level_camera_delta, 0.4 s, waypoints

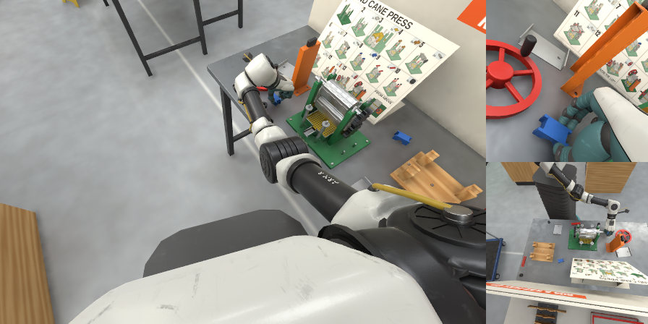R 140 612 601, 2 100 2, 83 -3 56, 24, tips 15 27 124, 24 66 126, 6 67 125, -10 40 66, -22 39 60. Base. Camera 638, 1 89 46, 100 -1 0

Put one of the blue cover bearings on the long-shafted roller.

R500496500500500500481t505542479i497478491m499481491r500500495l501501496 B500500500
